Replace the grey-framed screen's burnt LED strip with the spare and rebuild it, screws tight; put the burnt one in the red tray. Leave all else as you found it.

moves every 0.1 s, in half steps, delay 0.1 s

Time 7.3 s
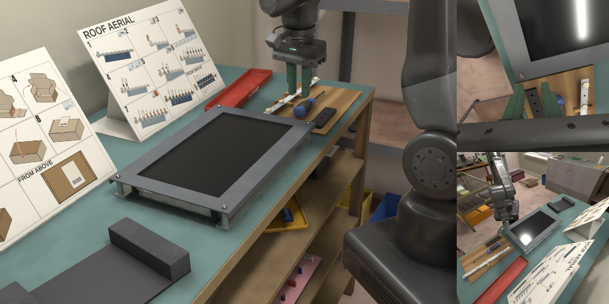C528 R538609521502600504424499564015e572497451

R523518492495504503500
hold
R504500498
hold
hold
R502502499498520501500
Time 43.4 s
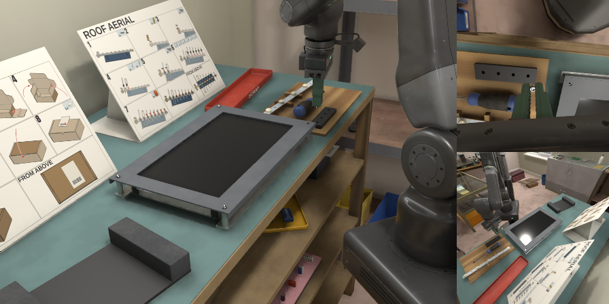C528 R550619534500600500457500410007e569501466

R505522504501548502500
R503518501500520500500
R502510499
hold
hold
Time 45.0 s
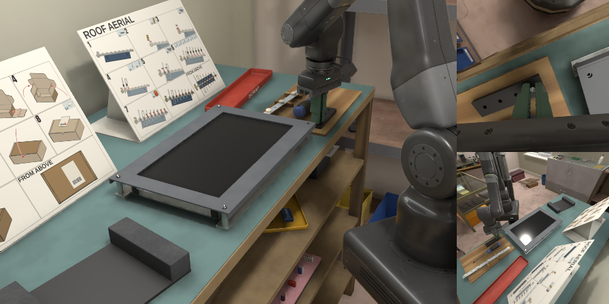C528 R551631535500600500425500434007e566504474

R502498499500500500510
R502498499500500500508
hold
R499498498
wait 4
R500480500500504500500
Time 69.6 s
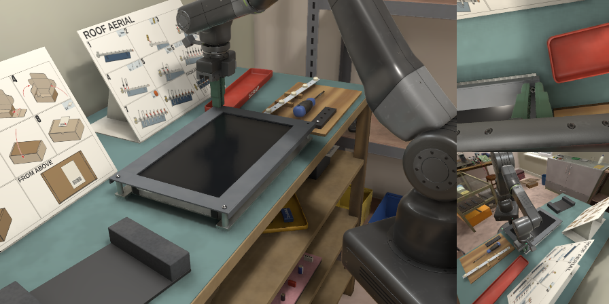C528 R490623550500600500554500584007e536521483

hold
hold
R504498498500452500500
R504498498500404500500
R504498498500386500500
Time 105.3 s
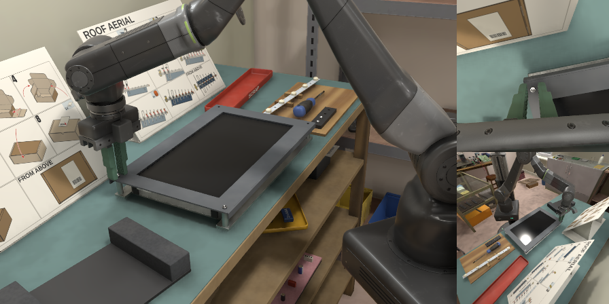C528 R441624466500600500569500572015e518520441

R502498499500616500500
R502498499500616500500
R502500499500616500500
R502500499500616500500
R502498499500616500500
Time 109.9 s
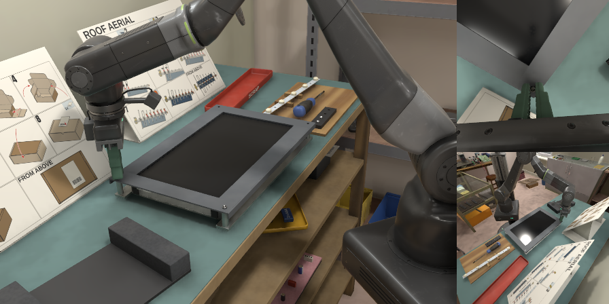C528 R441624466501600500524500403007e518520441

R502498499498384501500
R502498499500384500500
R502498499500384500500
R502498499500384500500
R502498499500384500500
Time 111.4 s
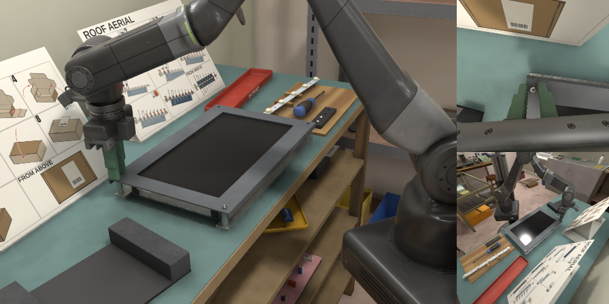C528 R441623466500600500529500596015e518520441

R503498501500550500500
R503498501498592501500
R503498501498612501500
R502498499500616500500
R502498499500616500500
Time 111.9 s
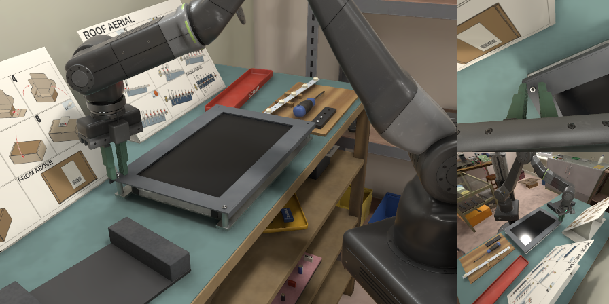C528 R441623466500600500583500556015e518520441

R502500499500616500500
R503498501500616500500
R502498499500616500500
R502498499500616500500
R502500499500616500500
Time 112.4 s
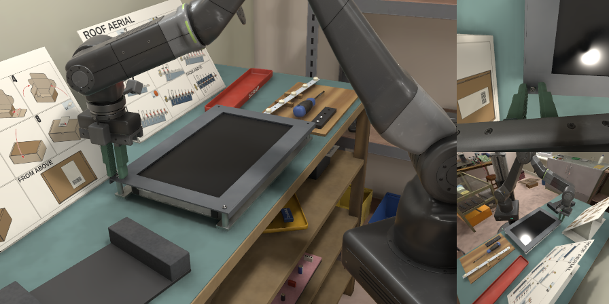C528 R441623465500600500588500452015e518520441

R503498501500616500500
R503498501500616500500
R502498499500616500500
R502500499500616500500
R500498500500616500500
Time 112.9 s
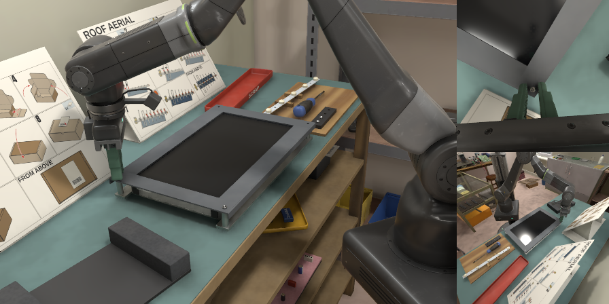C528 R441623465500600500498500400015e518520441

R501498502498616501500
R503498501498616501500
R502498499500616500500
R502498499500616500500
R502498499500616500500
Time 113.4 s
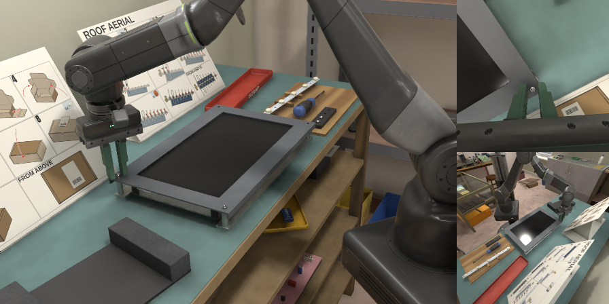C528 R441623466500600500410500456015e518520441

R503498501500618500500
R502500499500618500500
R502500499501616502500
R502498499501616502500
R502496499500616500500
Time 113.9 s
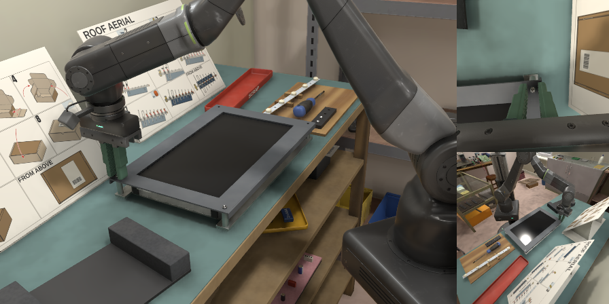C528 R441624466500600500420500559015e518520441

R503498501500612500500
R503500501500592500500
R502498499500566500485
R502498499500536500500
hold
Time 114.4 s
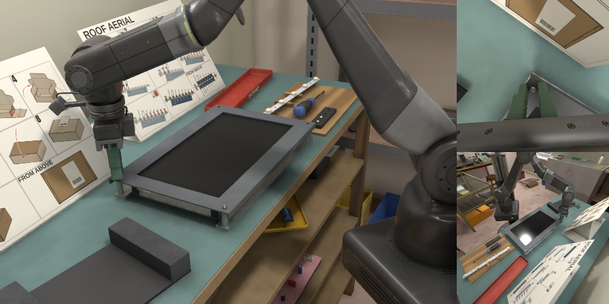C528 R441623465501600500490500599015e518520441

hold
hold
hold
hold
hold
R502498499501452502500
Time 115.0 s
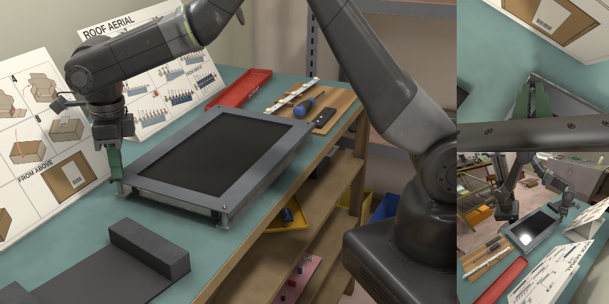C528 R441623466501600500491500600007e518520441

R502498499501404502500
R502498499500386500500
R502498499500384500500
R502498499500384500500
R502498499500384500500
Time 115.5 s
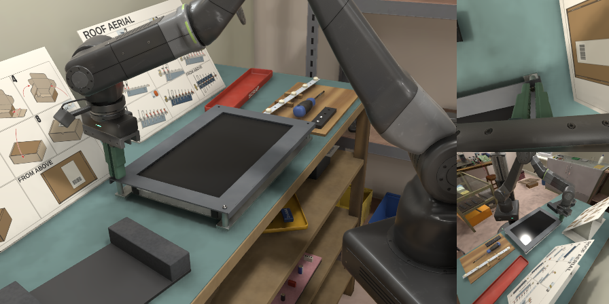C528 R441623466500600501417500556007e518520441

R502498499500384500500
R502498499500384500500
R502498499500382500500
R500498500500382500500
R500498500500384500500
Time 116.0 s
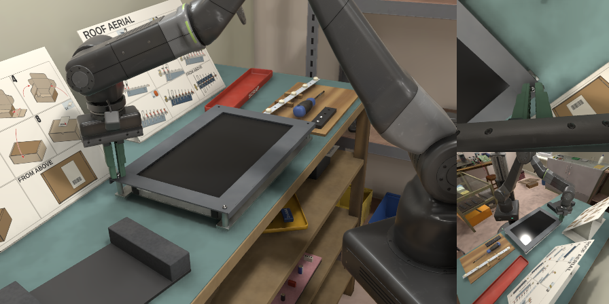C528 R441623465500600500413500451007e518520441

R500498500500384500500
R500498500500384500500
R500498500500384500500
R500498500500384500500
R500498500500384500500
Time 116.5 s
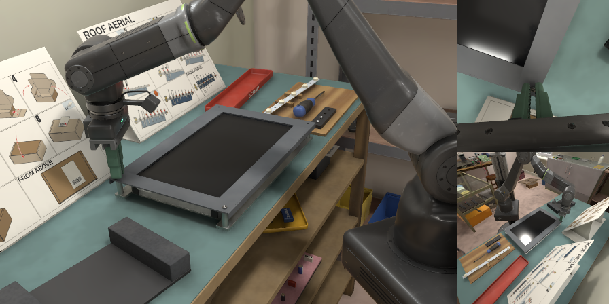C528 R441623466500600500503500400007e518520441

R500498500501384502500
R500498500501384502500
R500498500500384500500
R500498500500384500500
R500498500500384500500
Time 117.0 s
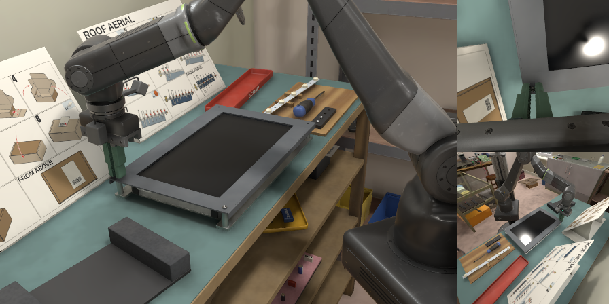C528 R441623466501600500590500456007e518520441

R500498500500384500500
R502498499500384500500
R502498499499382503500
R502498499499382503500
R503498501500388500500
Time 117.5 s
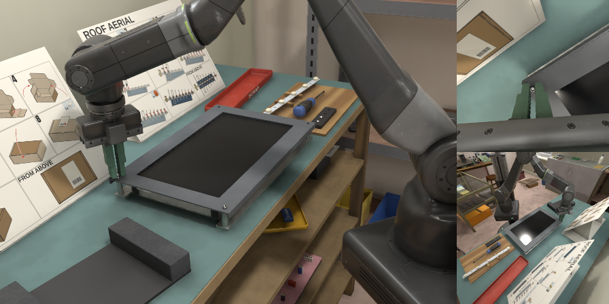C528 R441623466500600500580500560007e518520441

R502498499500408500500
R502498499500434500500
R503496501500466500500
R503494501500488500500
hold
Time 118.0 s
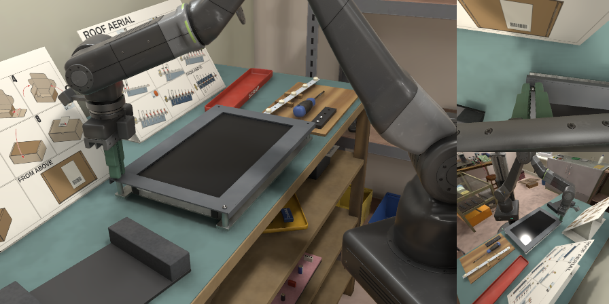C528 R441623466500600500530500595007e518520441

R502496499
hold
hold
R503484501500502500500
R506468503500506500500
R527462517500520500500
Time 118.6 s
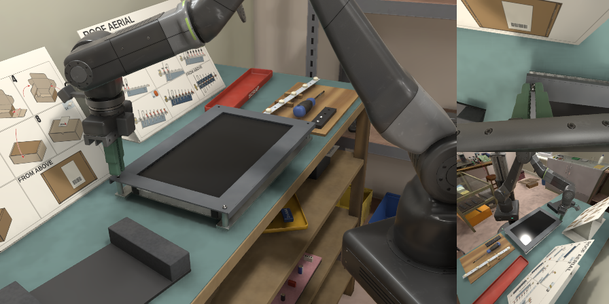C528 R441621466500600500530500596007e519519441

R549466533500538500500
R574478549500552500500
R592492562500562500500
R600498569500566500500
R600498569500568500500
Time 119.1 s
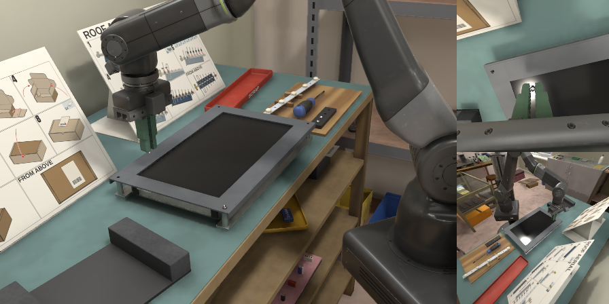C528 R458615478500600500568501573007e531511445

R599498567502568499500
R599498567502566499500
R599500567500566500500
R599500567499566498500
R599498567501566497500
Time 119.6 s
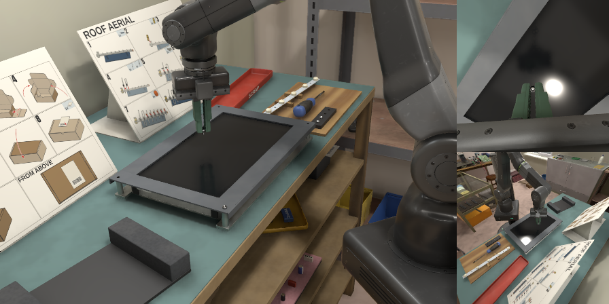C528 R485615497499600500598501518007e546504451

R599498567502566499500
R600498569500566500500
R600498569500568500500
R599500567501568497500
R599498567501566497500
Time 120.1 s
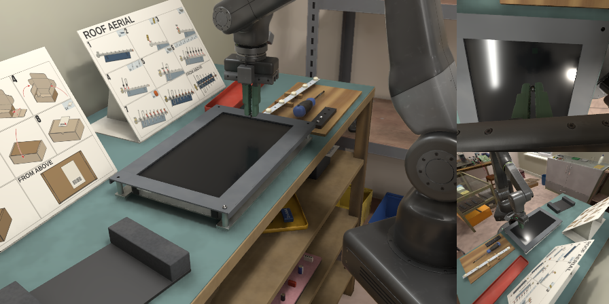C528 R512615515499600500590501456007e558501457

R598498568502566499500
R598498568502566499500
R598500568500566500500
R599500570500566500500
R598506568501566497500
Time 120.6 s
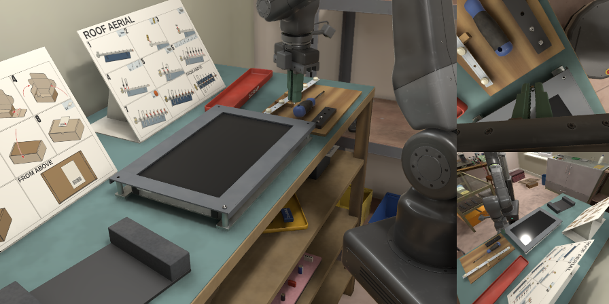C528 R538615534499600500546500411007e566501464

R592514562501564497500
R572532550502556499500
R550544534500542500500
R525540516500524500500
R507526505
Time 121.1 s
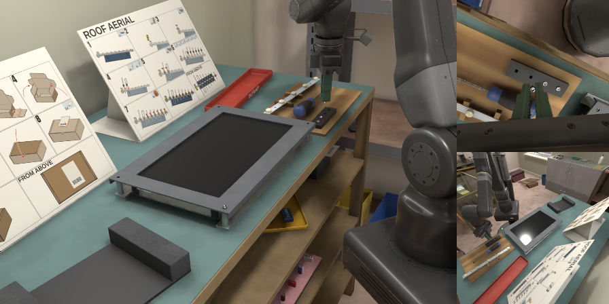C528 R558622547500600499498499400007e570504476

hold
R499502498
hold
hold
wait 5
R498510496
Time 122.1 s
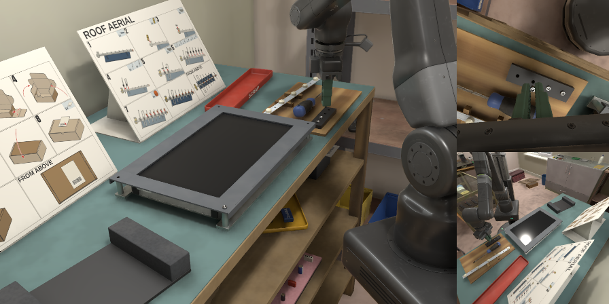C528 R558625548500600500496500400007e569505479

R500522496
R501522497
R500516500
R499512498
R501510497
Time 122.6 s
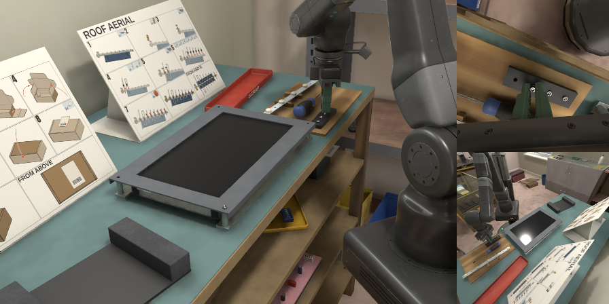C528 R558630547500600500496500400007e568507481

hold
hold
hold
R500500500500500500510
R500500500500500500508
R501498497
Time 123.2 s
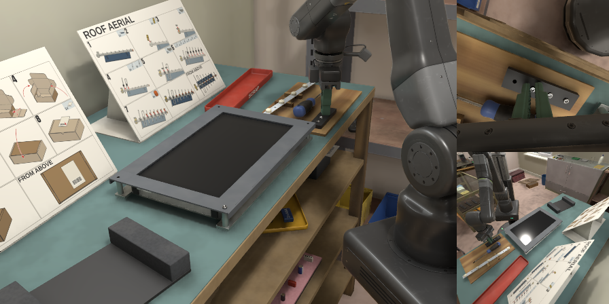C528 R558631548500600500496500400007e568507482

hold
hold
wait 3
R499480498500502500500
R495458491500508500500
R484440470502526499500
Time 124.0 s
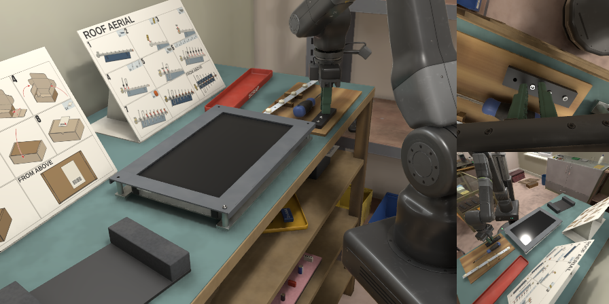C528 R557628547500600500495500400015e568507481

R472434447500546500500
R458444425500560500500
R450460411500568500500
R445478402498570501500
R443492399498570501500
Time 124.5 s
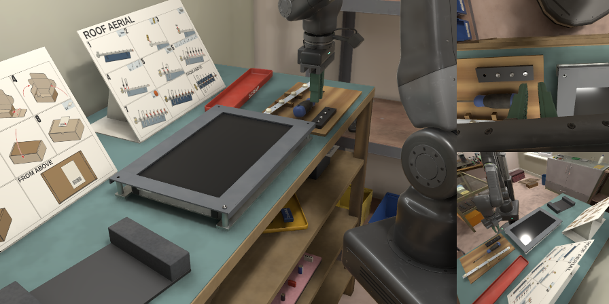C528 R547614529500600501448501415015e571499462

R441500398498568501500
R441500398498568501500
R441500398498568501500
R441500398498568501500
R441500398499568503500
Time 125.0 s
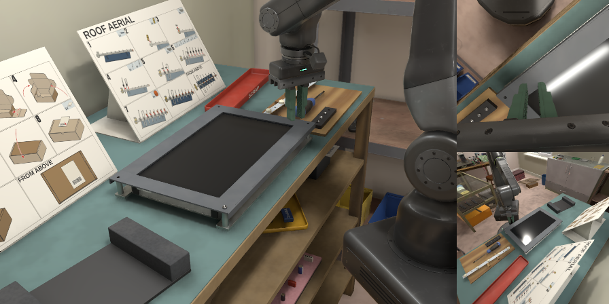C528 R531614502501600500407501463015e573496447

R442500400499568503500
R442502400498568501500
R441502398498568501500
R441500398498568501500
R441500398498568501500
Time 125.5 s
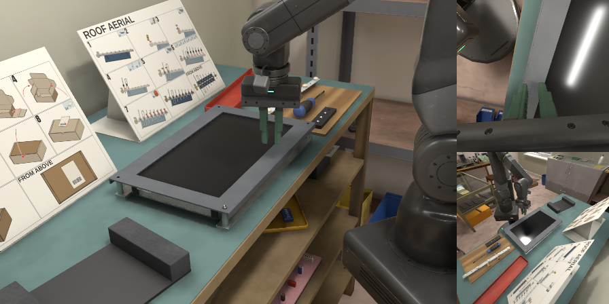C528 R516614474500600501403500526015e575495438

R441500398498568501500
R441500398498568501500
R442500400499568503500
R444504403498566501500
R452512419498558501500
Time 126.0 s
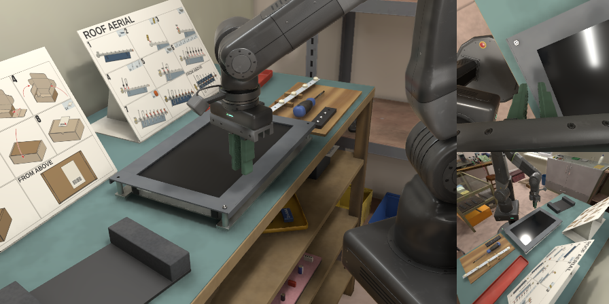C528 R500614447500600501438499578015e570495433

R462522438498546501500
R475522461498530501500
R488516482498518501500
R497506495
hold
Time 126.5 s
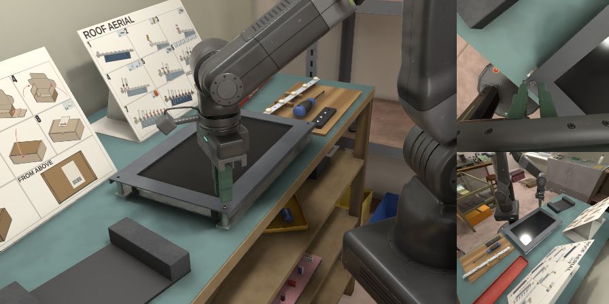C528 R493619435501600500466500594015e561497429

R500500500
hold
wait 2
R504498503
hold
hold
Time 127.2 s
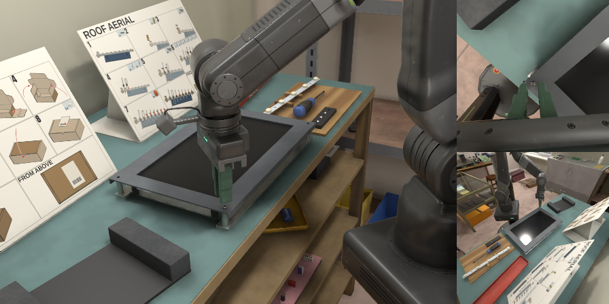C528 R493619435500600500465500594015e560497429

hold
R502514504
R504526503
R503526501
R503518501
hold
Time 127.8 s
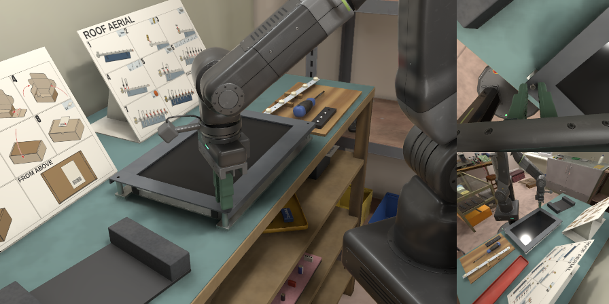C528 R493623435500600500465500594015e557498429

hold
R501498502501500502485
hold
hold
hold
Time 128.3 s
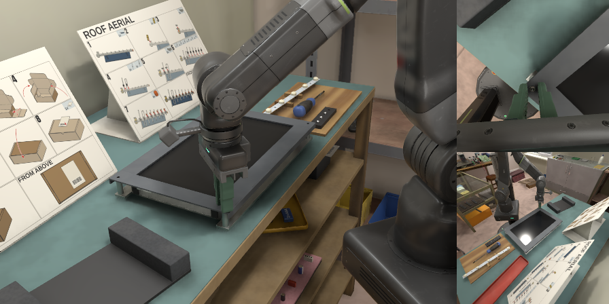C528 R493624435500600501465499594015e557498429

hold
hold
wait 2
R503500501500452500500
R503500501500404500500
R503500501500386500500
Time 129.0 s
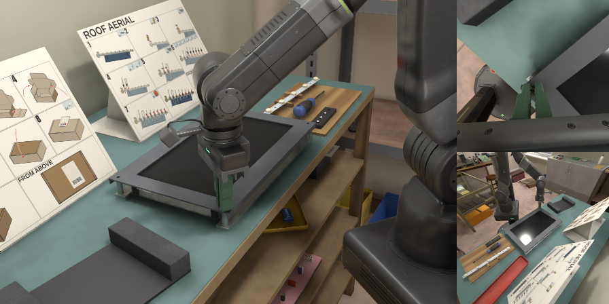C528 R493624435500600500453500588006e557498429

R503500501500384500500
R503500501500384500500
R503500501500384500500
R503500501500384500500
R503500501502384499500
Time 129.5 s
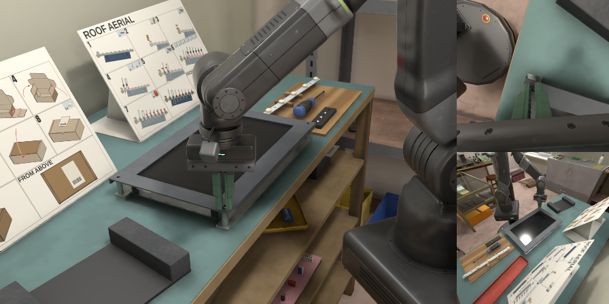C528 R493624435500600500400500499006e557498429

R503500501502384499500
R503500501500384500500
R501500502500384500500
R501500502500384500500
R501500502500384500500
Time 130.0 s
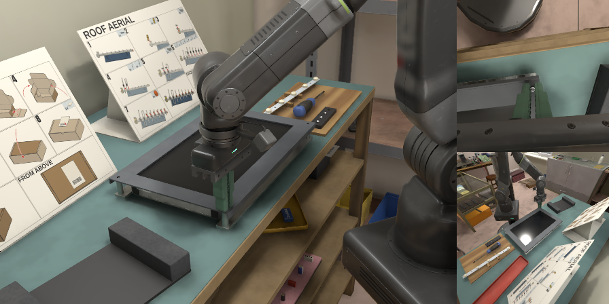C528 R493624435500600500454500411006e557498429

R501500502500384500500
R501500502500384500500
R501500502500382500500
R501500502500382500500
R501500502500384500500
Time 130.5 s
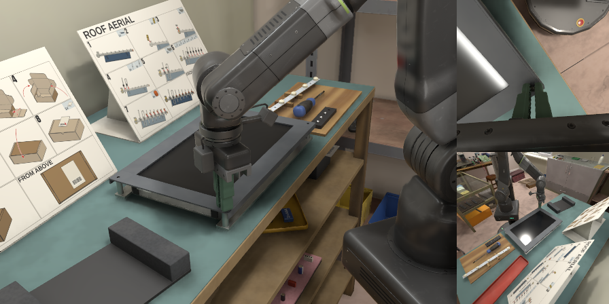C528 R493624435500600500558500419006e557499429

R501500502500384500500
R501500502500384500500
R501500502500384500500
R501500502500384500500
R501500502500384500500
